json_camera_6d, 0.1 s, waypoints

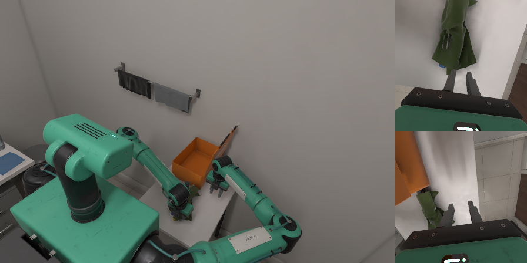R 91 311 1172, -10 78 61, 87 37 -32, 35. L -79 404 1117, -1 68 73, 87 37 -33, 26. Base. Camera 1063, 10 -79 -61
{"right": {"position": [0.091, 0.311, 1.172], "rotation": [0.476, -0.503, 0.721, 0.873, 0.366, -0.322], "gripper": 0.035}, "left": {"position": [-0.079, 0.404, 1.117], "rotation": [0.491, -0.632, 0.599, 0.871, 0.366, -0.328], "gripper": 0.026}, "base": [0.000, 0.000, 0.000]}

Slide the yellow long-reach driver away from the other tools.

{"right": {"position": [0.091, 0.311, 1.173], "rotation": [0.477, -0.507, 0.718, 0.873, 0.366, -0.321], "gripper": 0.035}, "left": {"position": [-0.108, 0.418, 1.113], "rotation": [0.486, -0.581, 0.653, 0.873, 0.363, -0.326], "gripper": 0.024}, "base": [0.000, 0.001, 0.000]}
